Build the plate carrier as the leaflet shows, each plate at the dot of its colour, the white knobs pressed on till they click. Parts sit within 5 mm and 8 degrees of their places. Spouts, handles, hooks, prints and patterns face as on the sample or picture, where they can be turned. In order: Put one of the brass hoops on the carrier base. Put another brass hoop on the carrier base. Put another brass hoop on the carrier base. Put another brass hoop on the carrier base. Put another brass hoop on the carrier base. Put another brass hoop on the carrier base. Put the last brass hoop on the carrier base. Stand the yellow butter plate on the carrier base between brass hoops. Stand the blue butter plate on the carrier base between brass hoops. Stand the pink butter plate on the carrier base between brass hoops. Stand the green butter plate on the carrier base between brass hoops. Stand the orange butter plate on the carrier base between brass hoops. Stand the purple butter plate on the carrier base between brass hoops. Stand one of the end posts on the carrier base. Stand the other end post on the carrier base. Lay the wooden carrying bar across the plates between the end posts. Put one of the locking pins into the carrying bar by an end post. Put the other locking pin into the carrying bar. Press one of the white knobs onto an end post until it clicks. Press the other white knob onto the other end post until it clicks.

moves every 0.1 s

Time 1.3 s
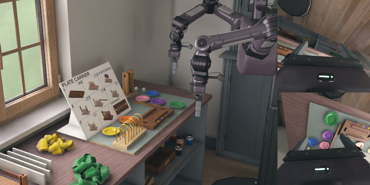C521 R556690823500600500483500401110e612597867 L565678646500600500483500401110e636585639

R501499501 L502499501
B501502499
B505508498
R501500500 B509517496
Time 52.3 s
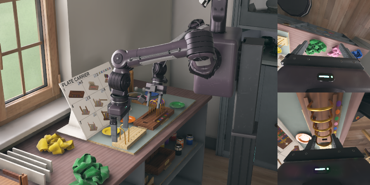C521 R520723759484595472587500450053e587623815 L482678589500600500468500405110e551585571

R500502499
R500503499
R501506500
R501509501
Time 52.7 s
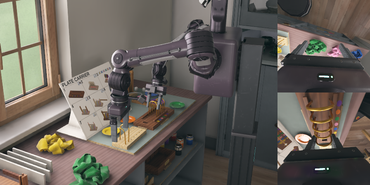C521 R520725758484595472587500450053e585624815 L482678589500600500468500405110e551585571

R501511501
R501511501
R501510501
hold
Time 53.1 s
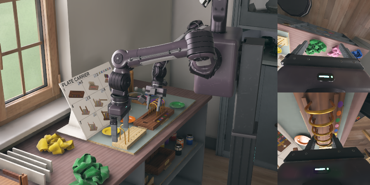C521 R520727758484595472587500450053e585625815 L482678589500600500468500405110e551585571

hold
hold
R502505501
R502501501500500500518
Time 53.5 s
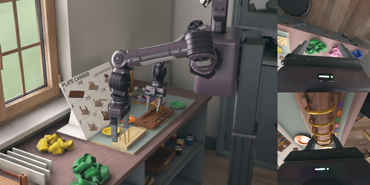C521 R520727758484595472587500450053e585625815 L482678589500600500468500405110e550585571

hold
R501500501
hold
hold
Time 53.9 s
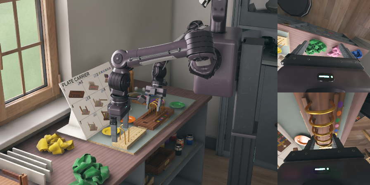C521 R520727758484595472587500450064e585625815 L482678589500600500468500405110e551585571

hold
hold
R502493500
R502486500e502492501
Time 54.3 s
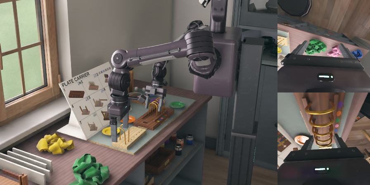C521 R520726758484595472587500450071e586625815 L482678589500600500468500405110e551585571

R500479499
R499476496
R495476488
R489479479
